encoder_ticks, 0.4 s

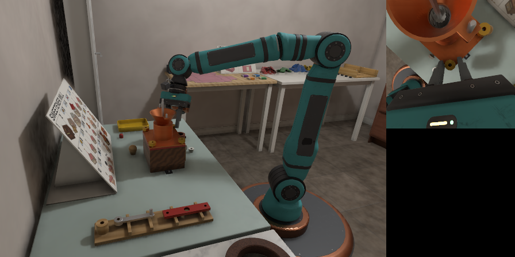R joints 33 -9 114 25 71 96, 542 -203 116, 30 29 -91, 69 -72 0, 32. Base. Camera 957 651 506, -47 -79 -39, -87 50 4
2422,1943,3342,2337,2860,3141,32,0,0,2048

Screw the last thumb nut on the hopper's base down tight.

2431,1962,3324,2342,2919,3008,32,0,0,2048
